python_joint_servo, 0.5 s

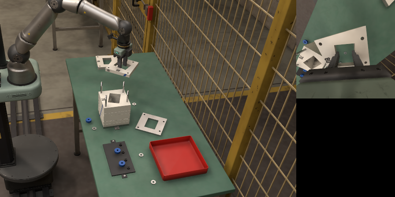R joints 8 31 -27 77 14 75 12, 560 -245 213, 0 0 -100, 73 68 0, 40. Torso joints 484. Base. Camera 105 -1836 1281, 29 74 -61, 95 -29 10
arm.servo_j([0.136, 0.545, -0.471, 1.340, 0.247, 1.310, 0.212])
arm.gripper.move(0.040)
torso.move(0.484)
base.move(0.000, 0.000, 0.000)

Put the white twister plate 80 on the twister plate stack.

arm.servo_j([0.245, 0.574, -0.575, 1.230, 0.304, 1.418, 0.487])
arm.gripper.move(0.051)
